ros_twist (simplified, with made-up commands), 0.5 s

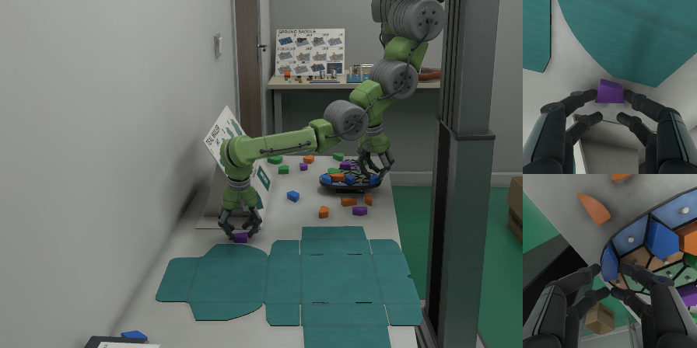R 145 7 68, -13 -19 -97, 82 -58 0, 24, tips 18 -20 147, 18 20 146, -18 8 142, -18 -8 142. L 568 329 26, 5 -22 -97, 98 22 0, 35, tips 19 26 146, 18 -25 146, -18 -18 144, -18 18 144. Base. Camera 440 1956 769, 4 -94 -34, -100 -3 -3

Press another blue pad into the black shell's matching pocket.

right_twist: {linear: {x: 0.000, y: 0.001, z: 0.034}, angular: {x: 0.00, y: 0.00, z: 0.00}}
right_gripper: {position: 0.019}
right_thumb: {thumb_x: 0.000, thumb_y: 0.006, thumb_z: 0.000}
right_index: {index_x: 0.000, index_y: -0.005, index_z: 0.000}
right_middle: {middle_x: 0.000, middle_y: 0.009, middle_z: 0.008}
right_ring: {ring_x: 0.000, ring_y: -0.010, ring_z: 0.008}
left_twist: {linear: {x: 0.001, y: 0.000, z: 0.009}, angular: {x: 0.00, y: 0.00, z: 0.00}}
left_gripper: {position: 0.019}
left_thumb: {thumb_x: 0.000, thumb_y: -0.010, thumb_z: -0.004}
left_index: {index_x: 0.000, index_y: 0.009, index_z: -0.002}
left_middle: {middle_x: 0.000, middle_y: 0.008, middle_z: 0.000}
left_ring: {ring_x: 0.000, ring_y: -0.008, ring_z: 0.000}
cmd_vel: {linear: {x: 0.000, y: 0.000}, angular: {z: 0.000}}
